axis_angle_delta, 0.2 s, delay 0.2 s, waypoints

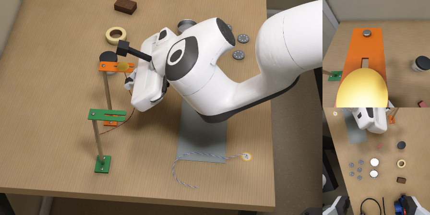R 586 -306 366, 5 15 -99, 97 -23 1, 80. L 692 -76 140, 76 -7 -65, -9 -100 0, 0. Camera 580 768 1099, 3 -62 -78, -100 -2 -2

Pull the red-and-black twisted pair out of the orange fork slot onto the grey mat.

right position: 0.0 0.0 0.0
left position: -0.9 0.1 0.3; rotation: -0.33 -0.86 -0.40 0.1
